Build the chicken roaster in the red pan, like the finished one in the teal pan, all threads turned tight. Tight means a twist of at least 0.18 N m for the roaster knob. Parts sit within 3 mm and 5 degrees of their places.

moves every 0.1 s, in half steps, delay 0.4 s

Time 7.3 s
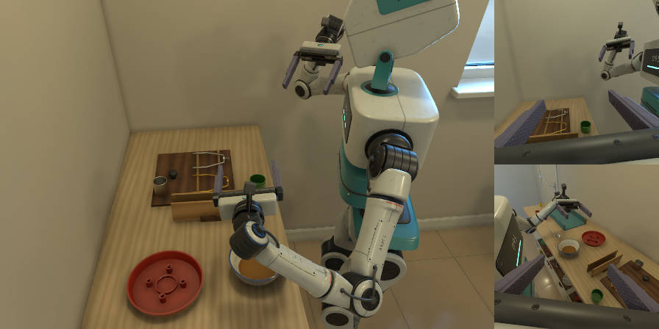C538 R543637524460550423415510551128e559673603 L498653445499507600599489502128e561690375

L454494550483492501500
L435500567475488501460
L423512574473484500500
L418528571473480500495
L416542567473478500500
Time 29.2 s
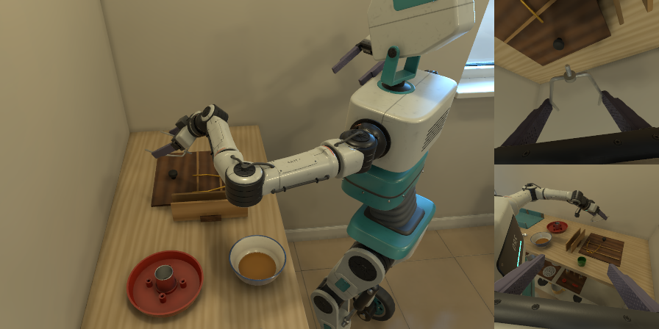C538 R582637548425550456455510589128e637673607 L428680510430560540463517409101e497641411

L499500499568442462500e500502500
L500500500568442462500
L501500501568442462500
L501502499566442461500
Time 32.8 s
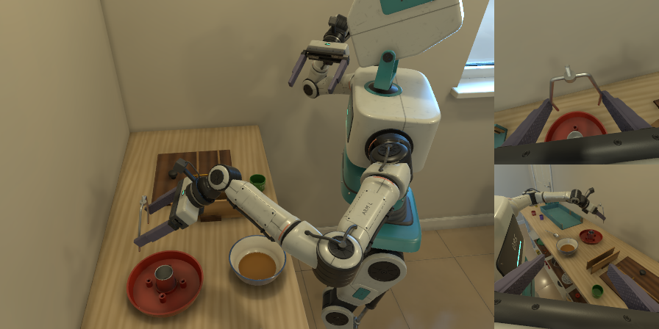C538 R548637526456550425418510556128e568672605 L432680417420560502502500600101e541648366

L511514491500500494500
L523534481500500489500
L533558473499500486500
L536576470501500484500
L530584476501500487500
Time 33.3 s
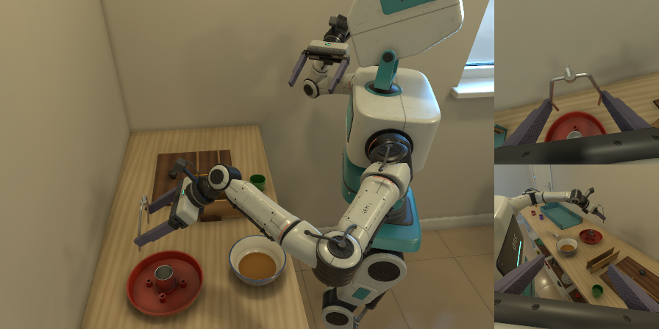C538 R548637527455550426418510556128e568673605 L432680417420560502502500600101e541648366

L519582485501500490500
L510578493500500494500
L503572497
L500558500499500499500
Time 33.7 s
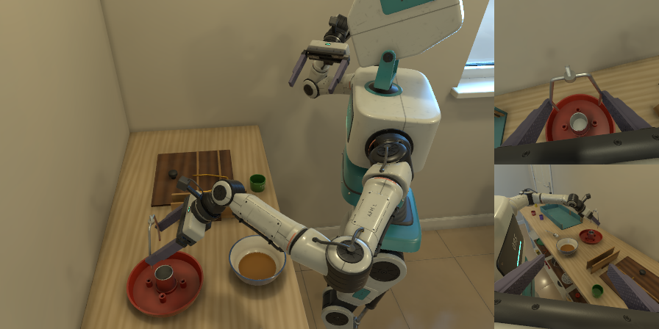C538 R548637526456550426418510556128e568673605 L439694411427569502502500600101e546648363

L501538501
L500518500
hold
hold
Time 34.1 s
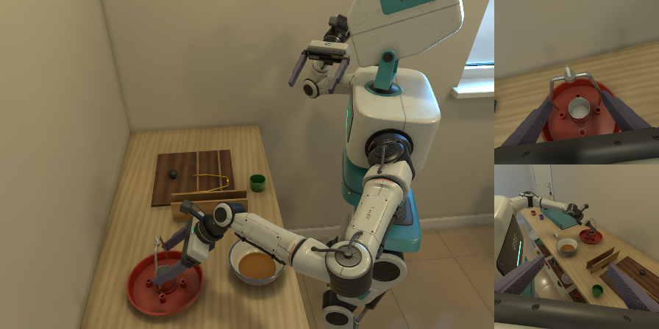C538 R548637526456550426418510556128e568673605 L441711410430571502502500600101e547652363

hold
L501504501
L501508501
L501514501
L500518500
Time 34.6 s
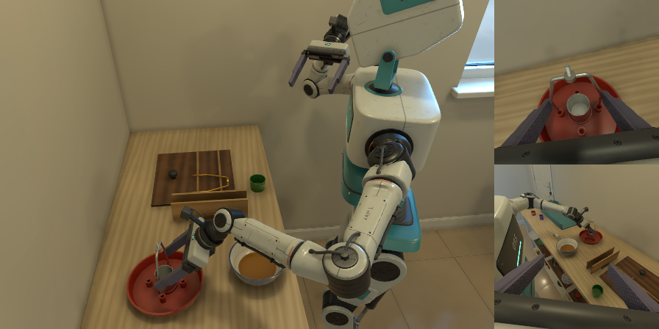C538 R548637526456550426418510556128e568673605 L441714410430571502502500600101e546653363

L500518500
L500516500
L500514500
L500514500
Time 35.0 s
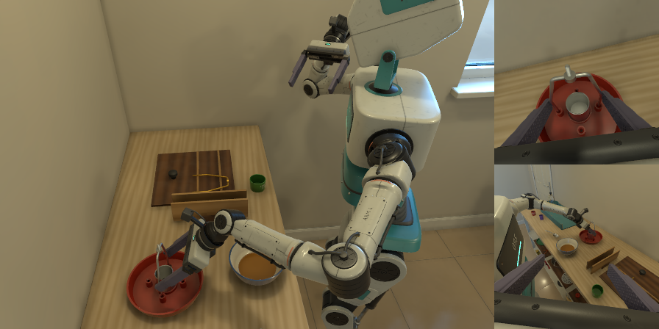C538 R548637526456550426418510556128e568673605 L441716410430571502502500600101e546654363

L500514500
L500514500
L500512500
L500506500
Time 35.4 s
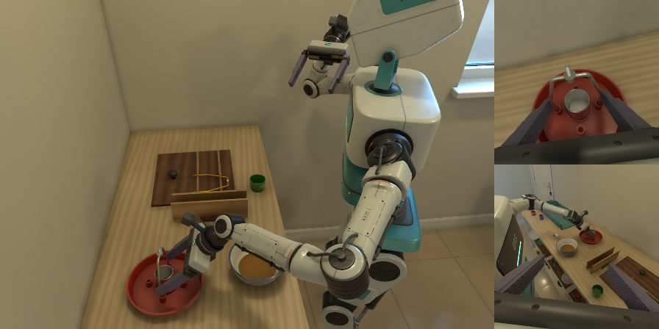C538 R548637526456550426418510556128e568673605 L441720410430571502502500600101e546655364

hold
hold
L500504500500500500524
hold
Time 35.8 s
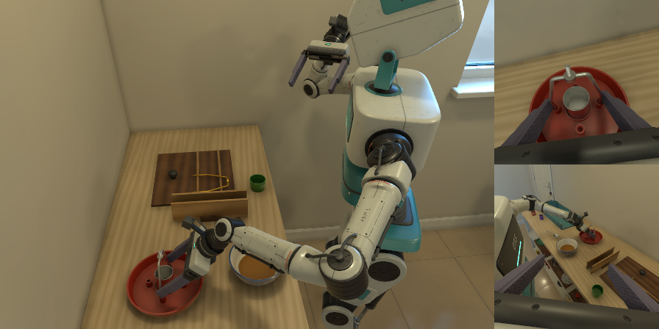C538 R548637526456550426418510556128e568673605 L441723410430571502502500600101e546656364

hold
hold
L500500500
hold
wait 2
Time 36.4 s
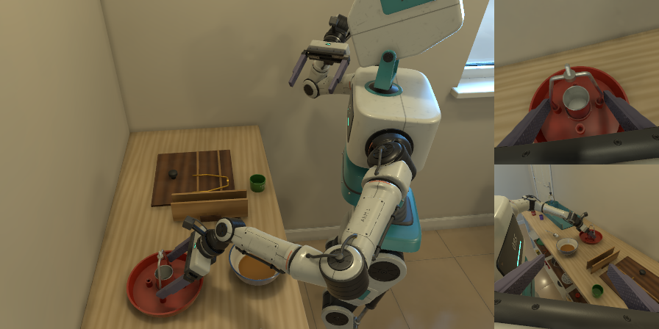C538 R548637526455550426418510556128e568673605 L441723410430571502502500600120e546656364

L508486500
L523472499
L537452499
L547440503
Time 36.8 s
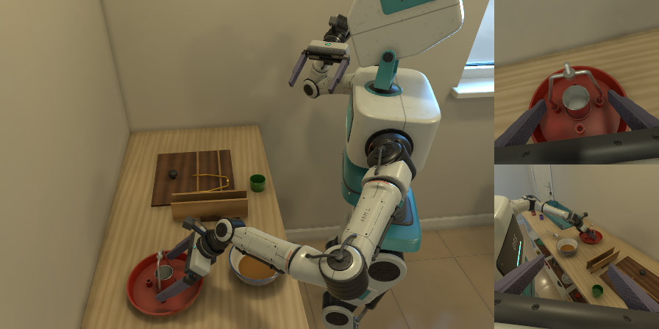C538 R548637526456550426418510556128e568673605 L441723410430571502502500600125e546656364

L550434508501500499500
L549434521503500494500
L540442545505498491500
L529450568507498490500e472498512
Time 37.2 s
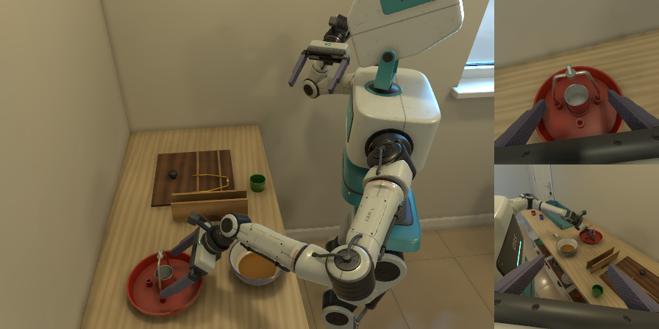C538 R548637526456550426418510556128e568673605 L445717410430571501502500600125e549653362

L519460586508496488500e444504528
L512468593508496486500e428512542
L508474597508496486500
L505480600508494486500
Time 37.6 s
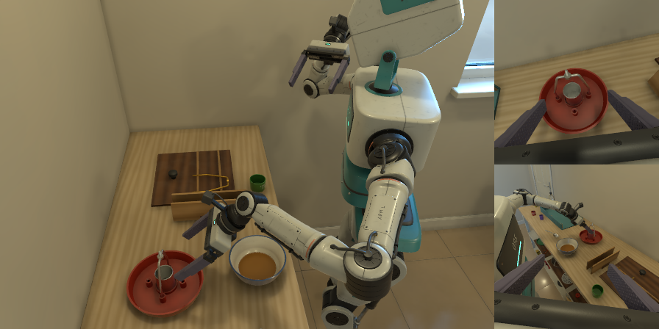C538 R548637526456550426418510556128e568673605 L456703415432573503502498600125e554648359

L500482603506494484500
L497484606506494484500
L500488606507494487500
L501488605505494488500e438496587
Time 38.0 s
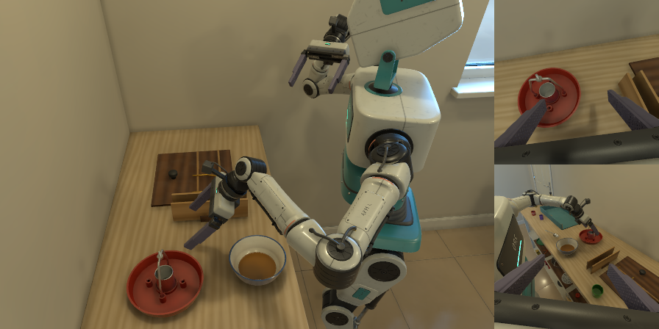C538 R548637527455550426418510556128e568672605 L459696434439579505498492600125e540650367

L502490606504494490500e445494591
L504492607504496493500e454496594
L508498606503496497500e462496593
L511502603500496500500
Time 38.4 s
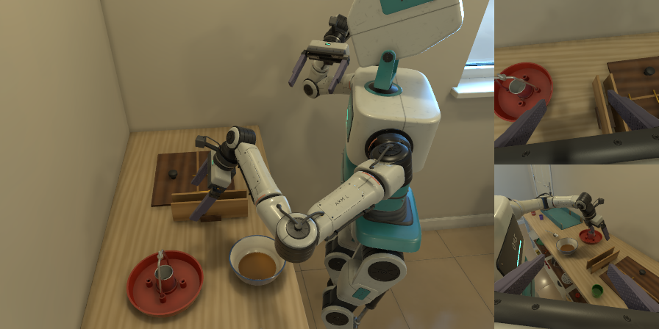C538 R548637527455550426418510556128e568672605 L459692457448585506492488599125e522653385

L516506603497498506500
L521512601496500513500
L525522594492502520500
L530530585488502524500
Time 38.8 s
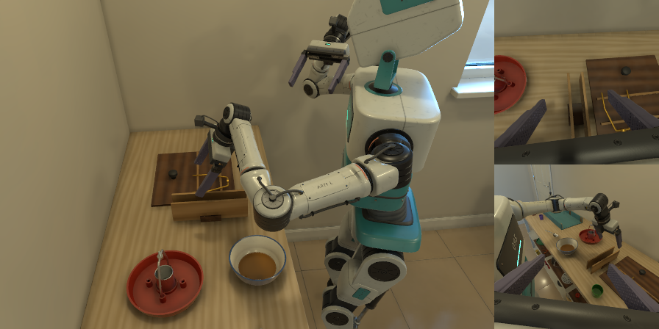C538 R548637526455550426418510556128e568672605 L460691480453588506487486598125e512651406

L530538577485502525500e502490589
L524546566484502523500e506478585
L507556542488502516500e508488562
L497564521493502507500e508512535
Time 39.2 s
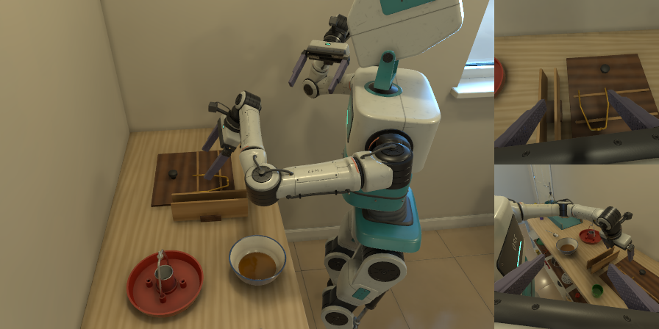C538 R548637526455550426418510556128e568672605 L465694502446584502487489599125e508652427

L490554505497500503500e506524514
L492536500499500501500e503516503
L497518500
L500506500
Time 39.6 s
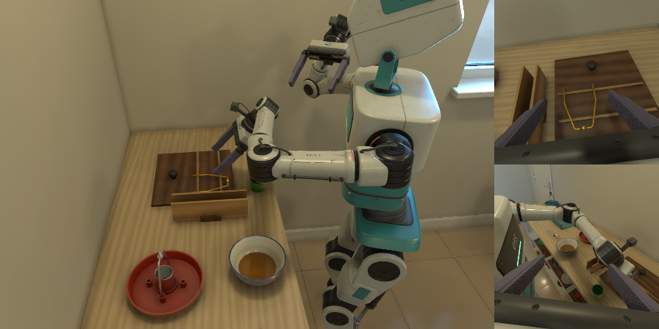C538 R548637527455550426418510556128e568672605 L469704516433574494490499599125e510650445

hold
hold
L491512497
L483528498
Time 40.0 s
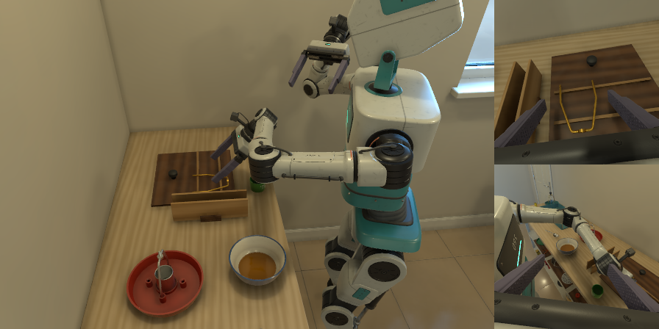C538 R548637526456550426418510556128e568672605 L468712517432573493489500599125e510653447

L470544497
L465552497
L466554496
L472544498
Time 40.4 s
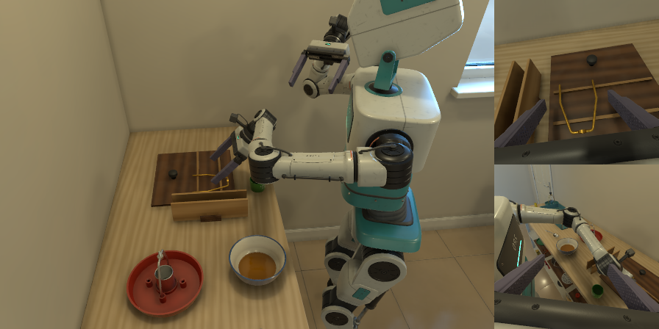C538 R548637526455550426418510556128e568672605 L467714516432573493489500599125e511654447

L482530499
L490516499
L496506499
L499502499
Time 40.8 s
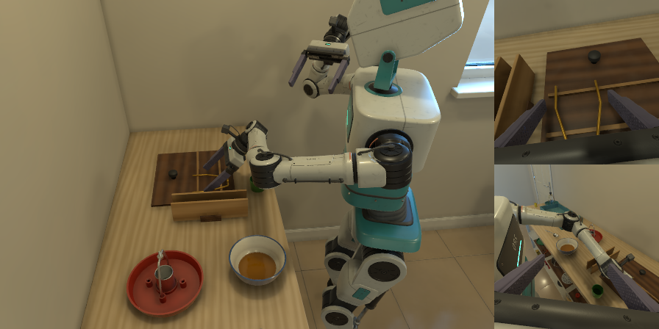C538 R548637526456550426418510556128e568672605 L459725516432573492489500599125e512659448

hold
L500500500501500501460
L500500500501500501460
L500500500500500500460
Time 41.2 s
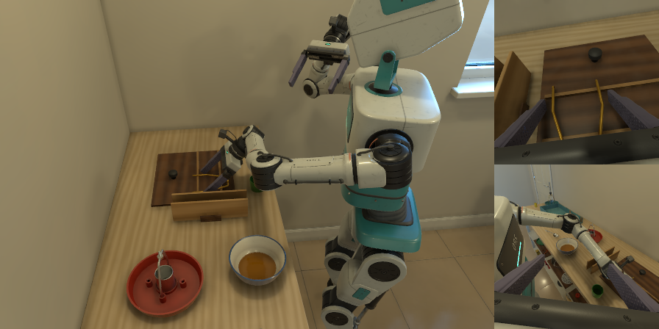C538 R548637526455550426418510556128e568672605 L457728516432573493490500599125e512661448

hold
L500500500500500500460
L500500500500500500490
L500500500500500500490
L500500500500500500490
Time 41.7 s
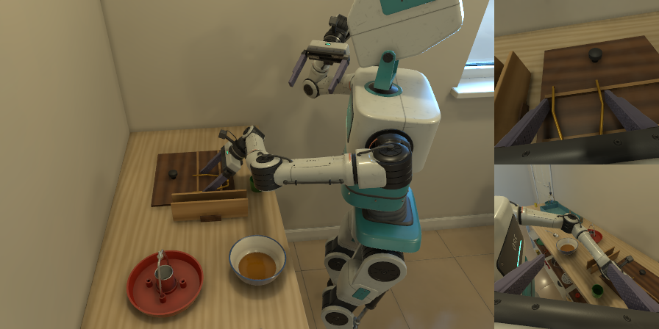C538 R548637526456550426418510556128e568672605 L457728516431572493490500599103e512661448

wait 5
L500486500
L500472500
L500456500
L500442500
L500426500499500499500
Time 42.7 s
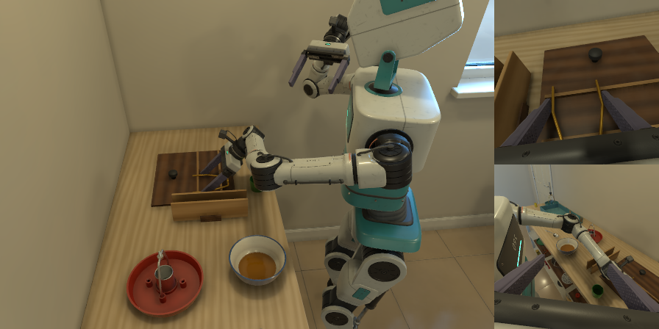C538 R548637526456550426418510556128e568672605 L457728516431572493490500599101e512661448

L500418497496502499500
L494416486488506495500
L485420469483510492500
L480436457477514490500
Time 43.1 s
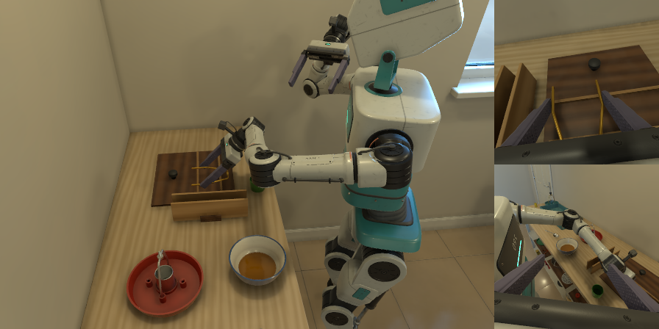C538 R548637526456550426418510556128e568672605 L457717516431572493490500599101e511656447

L477454448471518487500
L472466444470520486500
L474474443471520484500
L475480441473520485500
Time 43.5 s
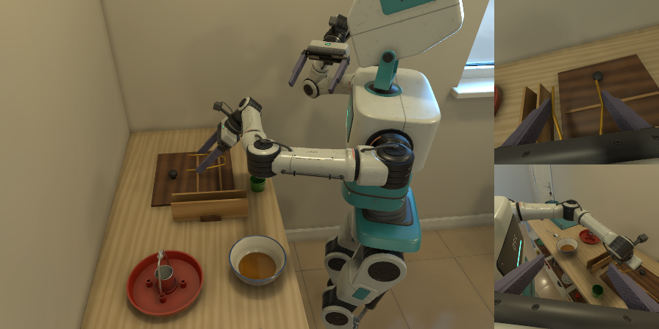C538 R548637527456550426418510556128e568672605 L455700511434574490496510599101e509646444

L478484441471520487500
L482488440470520486500
L485490440470518486500
L488492440470518486500
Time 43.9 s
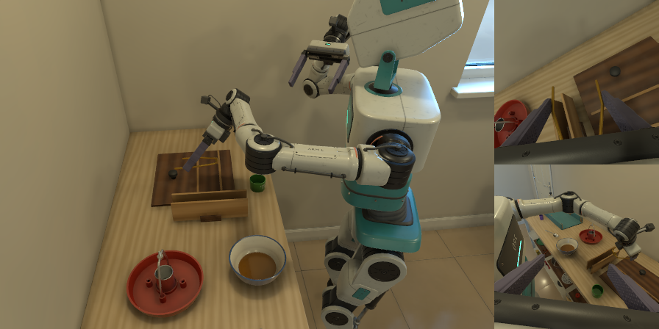C538 R548637526456550426418510556128e568673605 L450693499440578483513531594101e508639439

L488492440470518486500
L489496441471518484500
L491498439470516483500
L494498439471516481500
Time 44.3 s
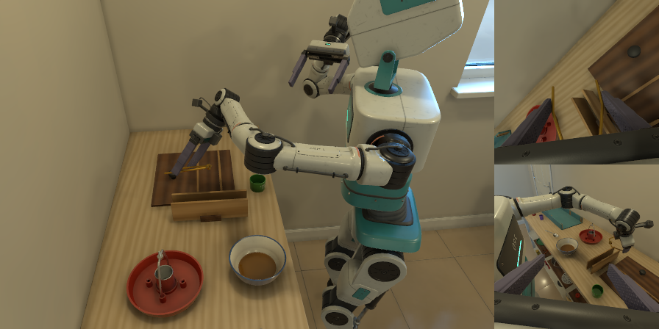C538 R548637526456550426418510556128e568672605 L446690486446580473531548582101e508634434

L495498441471516481500
L495498441472516480500
L495500441474516478500
L495500441474514475500
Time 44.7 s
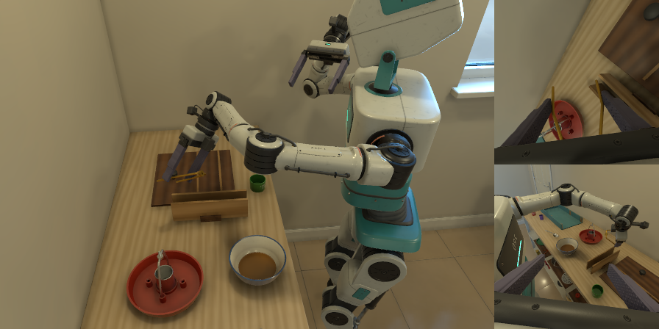C538 R548637526456550426418510556128e568672605 L444690473451579462547560564101e508632430

L496500442474514475500
L498502443475514474500
L498504443478514474500
L496504442479514472500
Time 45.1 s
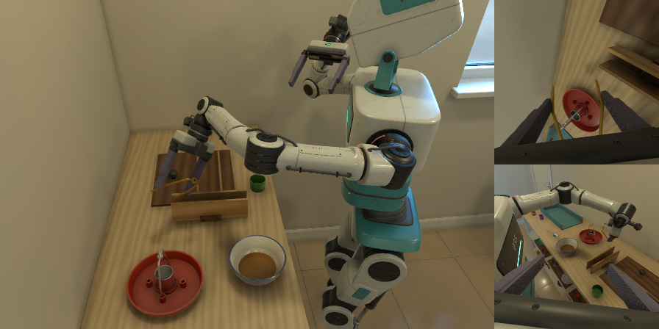C538 R548637526456550426418510556128e568672605 L442690459458577452564563544101e508631428

L498504441479512470500
L499508442480512468500
L499510445483512468500
L499510442486512468500
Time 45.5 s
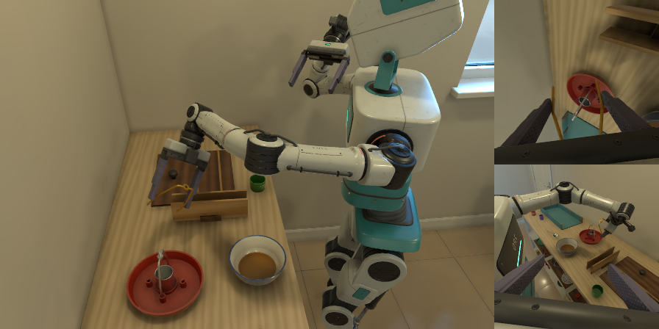C538 R548637526456550426418510556128e568672605 L442690447468575442580555526101e508630427

L499514439486512468500
L499520436487512466500
L499528439489510465500
L499540442492510471500
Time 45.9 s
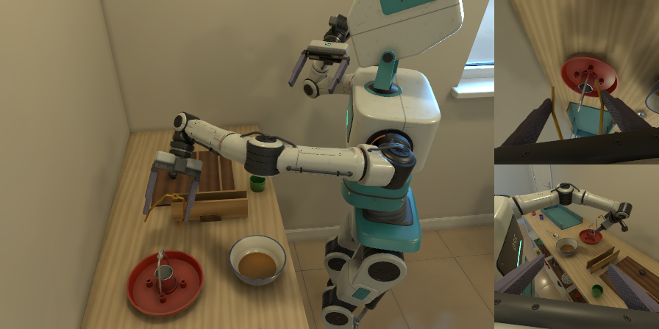C538 R548637527455550426418510556128e568672605 L441692434480573434592536512101e508632427

L499552445494508478500
L500558450495504485500
L500560462498504490500
L500550473
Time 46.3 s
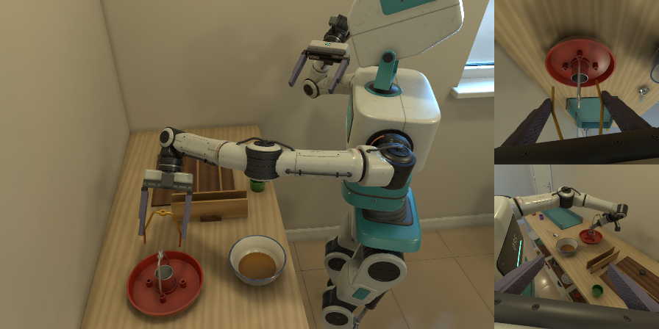C538 R548637526455550426418510556128e568672605 L441697421493570429599512502101e508636427

L499534480500502497500
L500518489
hold
hold
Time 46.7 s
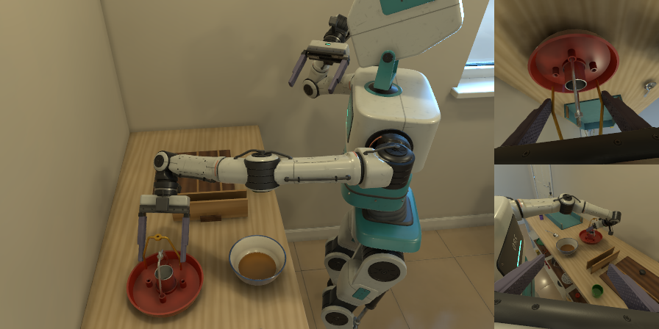C538 R548637527456550426418510556128e568672605 L441710411498569428600501498101e508644427

hold
hold
L501506501
L501512501499500499500
L501518501
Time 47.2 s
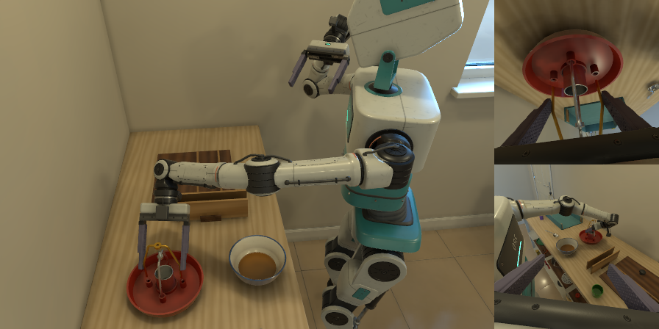C538 R548637526455550426418510556128e568672605 L441713409498569428600500497101e508646427

L501520501500500497500
L499520501
L499516501
L500516500
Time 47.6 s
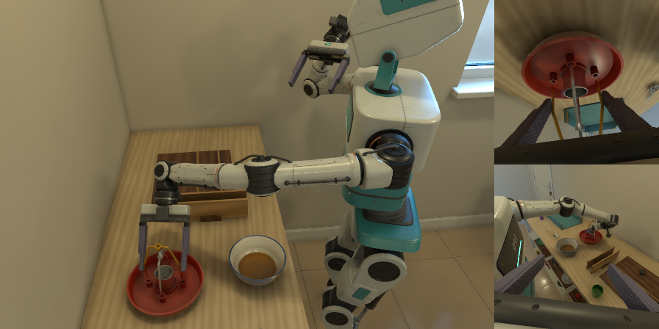C538 R548637526456550426418510556128e568672605 L441715409498569427600499497101e508647427

L500514500
L500516500
L500516500
L500512500
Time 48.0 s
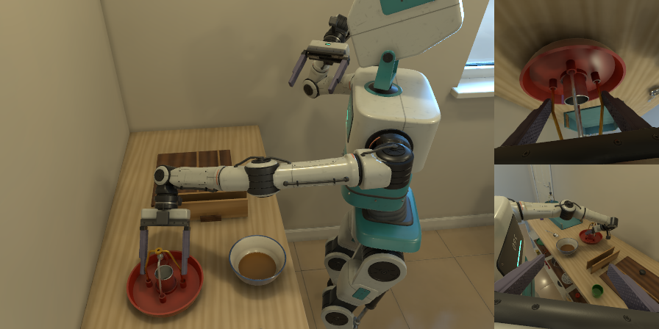C538 R548637526456550426418510556128e568672605 L441719409499569427600498498101e508651430

L500506500
hold
L501504501501500501500
hold
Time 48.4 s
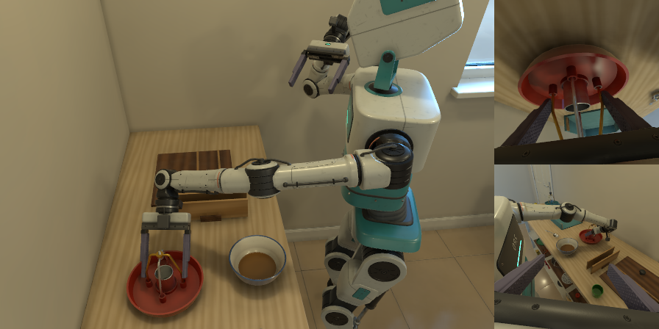C538 R548637526456550426418510556128e568672605 L441723409499569427600498497101e508653432

hold
L500504500500500500524
hold
hold
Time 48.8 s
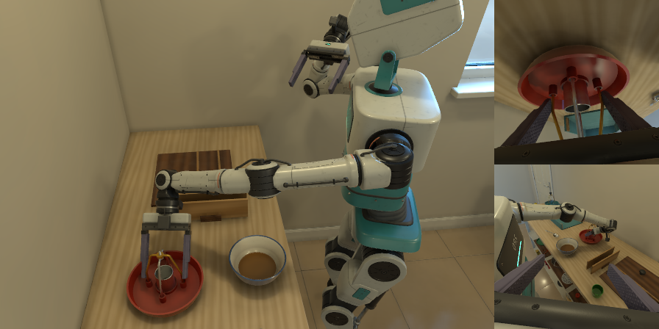C538 R548637527455550426418510556128e568672605 L441723409499569427600499497101e508653432

hold
hold
hold
hold
hold
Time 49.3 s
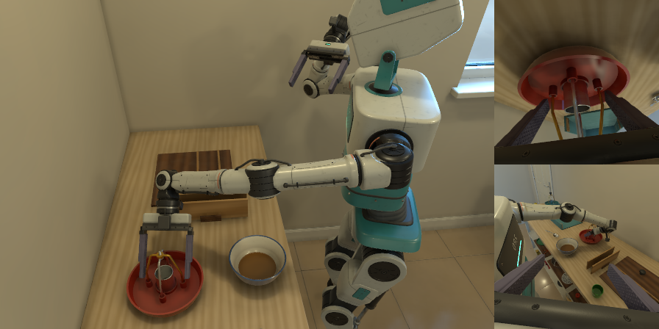C538 R548637526456550426418510556128e568673605 L441723409499569427600499497124e508653431

L500486511
L499472524
L500452541
L502440551
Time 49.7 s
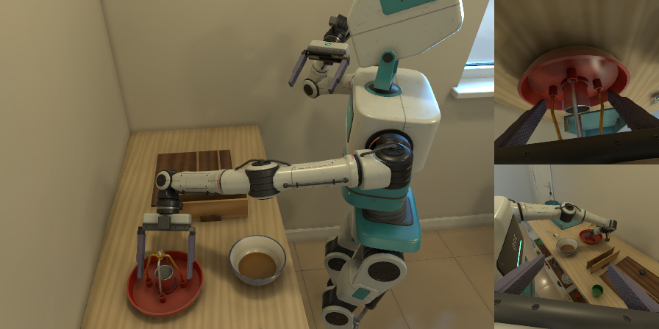C538 R548637526456550426418510556128e568672605 L441723409499569427600499497125e508653431

L498432558502500504500
L492434561505500510491
L485440566508498518500
L478446567512498525483
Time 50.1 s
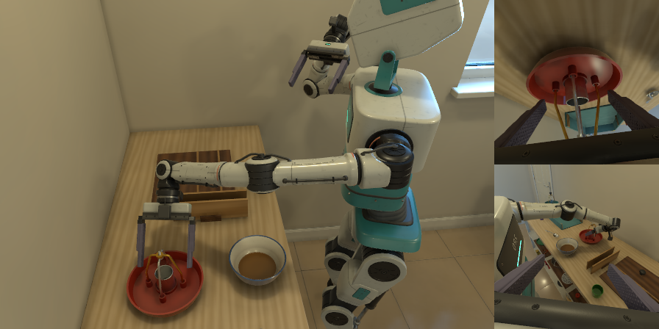C538 R548637526456550426418510556128e568672605 L441716415498569428600499497125e508650433

L474454566517498529500
L473462562520496532485
L472468556524494530500
L472472553525494529492
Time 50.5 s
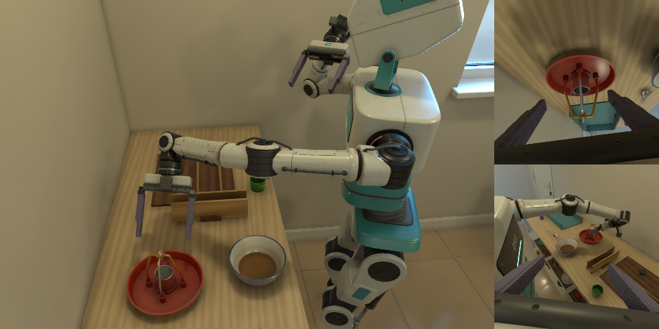C538 R548637526456550426418510556128e568672605 L439702429492572431599510498125e508642437

L472474553526494525500
L472476553528494523492
L472478556529492522500
L475482556530490520492
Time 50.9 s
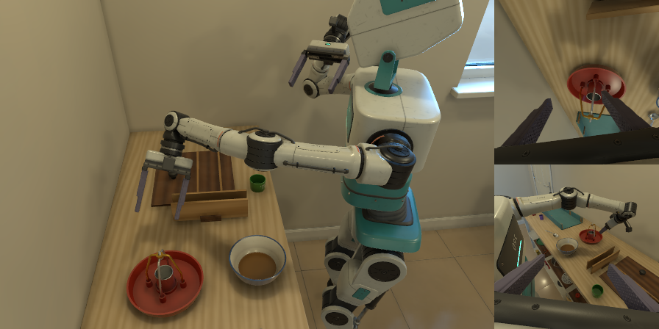C538 R548637527456550426418510556128e568672605 L433694442476578442595532505093e508634436

L478484559532490519500
L481486562532490516494
L485490566533488514500
L491494571532486513495
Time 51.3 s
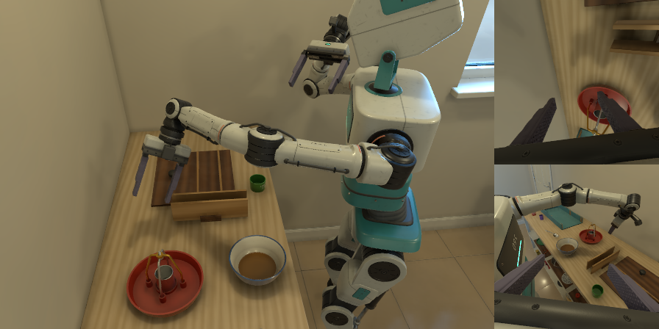C538 R548637526456550426418510556128e568672605 L427689455466584458587545519077e508631435

L497500574532486513500
L501506575532484513500
L506512573532484513500
L510516577532486513497
